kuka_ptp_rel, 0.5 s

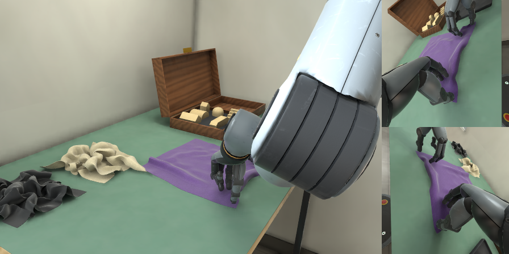R joints -28 38 -33 126 19 -46 -9, 312 -151 801, -3 -2 -100, 71 70 -3, 44, tips 17 16 124, 26 77 125, 6 77 125, -13 40 66. L joints 2 56 -69 122 -1 -40 38, 316 83 802, -3 2 -100, -70 71 3, 44, tips 16 -17 124, 26 -77 125, 6 -77 125, -13 -40 67. Torso joints 760. Base. Camera 42 745 1224, 48 -81 -34, -85 -52 4

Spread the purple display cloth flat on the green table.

R: PTP_REL {A1 0.14, A2 -0.16, A3 -0.16, A4 -0.93, A5 0.08, A6 0.70, A7 -0.27}
R: GRIP(44.0)
L: PTP_REL {A1 -0.28, A2 -0.58, A3 -0.04, A4 -1.19, A5 -0.43, A6 0.73, A7 -0.04}
